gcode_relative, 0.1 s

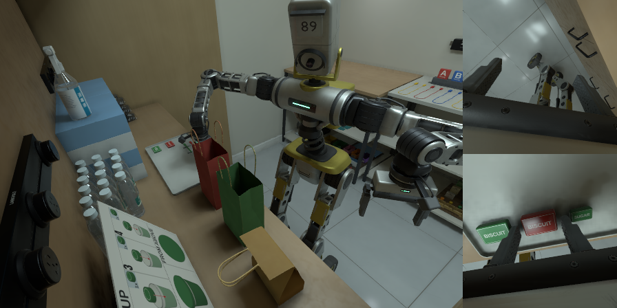R 360 -331 926, 0 0 -100, -17 -99 0, 62. L 291 395 1072, 0 0 -100, 50 -87 0, 110. Base. Camera 818 458 1574, -50 -65 -57, -74 66 -9

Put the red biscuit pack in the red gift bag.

T1 G91 G1 X-0.2 Y-0.1 Z-0.9
